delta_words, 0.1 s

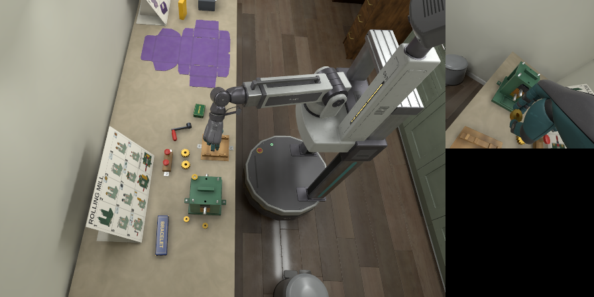R 45 1180 641, 0 100 1, -18 1 -98, 18, tips 15 30 122, 24 62 123, 7 64 123, -8 29 64, -17 31 56. Base. Camera 1370, 6 88 47, 100 -6 0

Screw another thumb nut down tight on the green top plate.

R right 4 up 10 near 56 ccw 6 close 15t501513496i499495499m500492497r500500499l501500501
